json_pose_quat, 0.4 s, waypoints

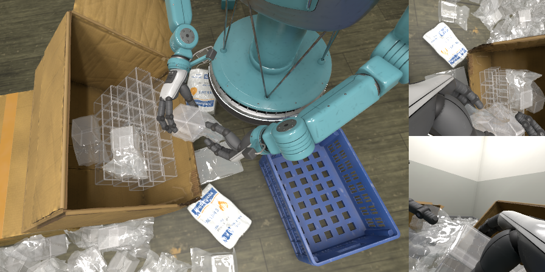R 441 -61 414, 41 59 -70, 89 -12 43, 88, tips 15 -14 122, 21 87 125, 4 92 126. L 439 27 429, 0 -98 -19, -29 -18 94, 45, tips 15 -13 125, 21 -70 125, 4 -76 125. Camera 626 168 1030, -27 -24 -93, -57 82 -4
{"right": {"position": [0.441, -0.061, 0.414], "rotation": [0.061, -0.641, -0.661, -0.386], "gripper": 0.088, "thumb": [0.015, -0.014, 0.122], "index": [0.021, 0.087, 0.125], "middle": [0.004, 0.092, 0.126]}, "left": {"position": [0.439, 0.027, 0.429], "rotation": [0.628, 0.764, -0.114, 0.096], "gripper": 0.045, "thumb": [0.015, -0.013, 0.125], "index": [0.021, -0.070, 0.125], "middle": [0.004, -0.076, 0.125]}}

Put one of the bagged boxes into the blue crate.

{"right": {"position": [0.442, -0.061, 0.415], "rotation": [0.059, -0.641, -0.660, -0.387], "gripper": 0.096, "thumb": [0.015, -0.012, 0.123], "index": [0.021, 0.106, 0.124], "middle": [0.004, 0.106, 0.125]}, "left": {"rotation": [0.630, 0.763, -0.113, 0.094], "gripper": 0.028, "thumb": [0.017, -0.043, 0.118], "index": [0.020, -0.051, 0.119], "middle": [0.004, -0.066, 0.122]}}
